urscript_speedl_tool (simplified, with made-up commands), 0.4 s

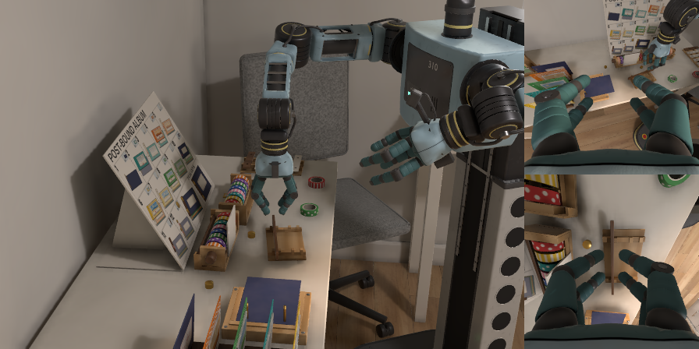R 26 729 1424, 0 100 -1, 100 0 3, 19, tips 18 -18 131, 19 17 131, -19 18 131, -19 -18 131. L 203 498 1136, -79 53 32, 37 0 93, 56, tips 19 36 131, 19 -36 131, -19 -36 131, -19 36 131. Base. Camera 814, 0 42 91, 100 0 0

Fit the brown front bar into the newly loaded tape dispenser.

right: speedl(in_tool([0.001, 0.002, 0.002, 0.00, 0.00, 0.00]), a=5)
right: rq_move(212)
right: set_thumb([0.000, 0.000, 0.000])
right: set_index([0.000, 0.000, 0.000])
right: set_middle([0.000, 0.000, 0.000])
right: set_ring([0.000, 0.000, 0.000])
left: speedl(in_tool([0.001, 0.001, 0.000, 0.00, 0.00, 0.00]), a=5)
left: rq_move(125)
left: set_thumb([0.000, 0.000, 0.000])
left: set_index([0.000, 0.000, 0.000])
left: set_middle([0.000, 0.000, 0.000])
left: set_ring([0.000, 0.000, 0.000])
set_base([0.000, 0.000, 0.000])
